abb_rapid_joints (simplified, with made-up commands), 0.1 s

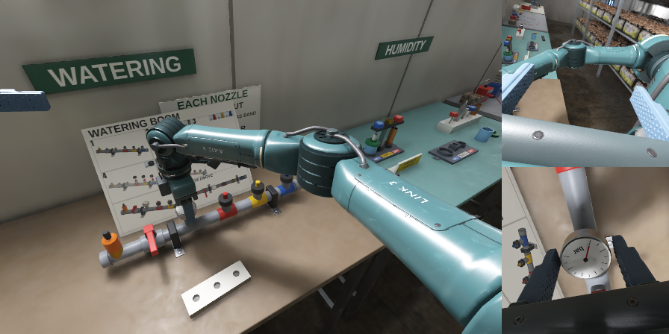R joints 82 1 -88 56 -98 87 133, 547 17 110, 1 -1 -100, -98 -22 -1, 60. L joints 42 28 5 116 -59 88 -23, 362 141 449, -8 -99 -7, -100 8 0, 110. Torso joints 457. Base. Camera 113 -24 549, 77 -22 -60, -28 -96 0
T_ROB_R: MoveAbsJ [81.8,1.2,-88.4,56.1,-98.2,86.6,132.6], v10, fine, tool0;
T_ROB_R: g_MoveTo 59.7;
T_ROB_L: MoveAbsJ [42.4,28.3,5.4,115.6,-59.4,87.9,-22.8], v10, fine, tool0;
T_ROB_L: g_MoveTo 110.0;
Set_torso [456.8];
Set_base [0.0,0.0,0.0];

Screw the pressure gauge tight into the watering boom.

T_ROB_R: MoveAbsJ [82.4,1.1,-89.5,56.1,-97.4,86.2,103.8], v50, fine, tool0;
T_ROB_L: MoveAbsJ [42.4,28.3,5.4,115.6,-59.4,87.9,-22.9], v10, fine, tool0;
Set_base [0.1,0.2,0.0];
